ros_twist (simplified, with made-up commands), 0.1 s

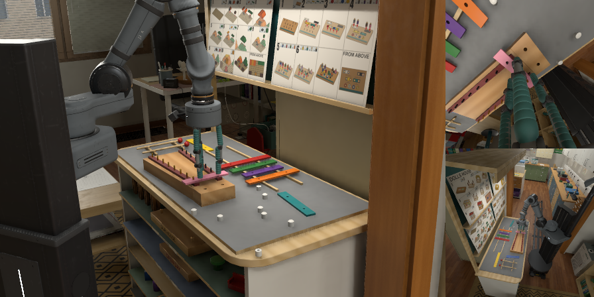R 346 -231 89, 0 0 -100, -58 -82 -1, 53. Base. Camera -839 -883 586, 85 43 -31, 44 -90 -4

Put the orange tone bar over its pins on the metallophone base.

twist: {linear: {x: 0.097, y: -0.090, z: 0.005}, angular: {x: 0.00, y: 0.00, z: 0.00}}
gripper: {position: 0.053}
cmd_vel: {linear: {x: 0.000, y: 0.000}, angular: {z: 0.00}}
